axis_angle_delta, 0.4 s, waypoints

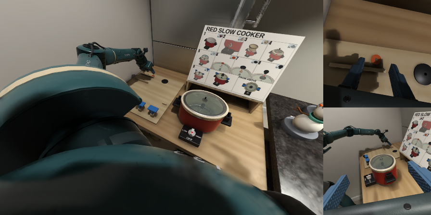R 521 -168 341, -17 97 -18, 99 17 0, 110. L 502 699 63, 55 16 -82, 28 -96 0, 46. Base. Head 50 49. Camera 79 60 503, 42 51 -75, 77 -64 0

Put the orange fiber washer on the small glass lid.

right position: 0.0 0.0 0.0
left position: 1.3 0.4 -1.5
base: 0.0 0.0 0.0
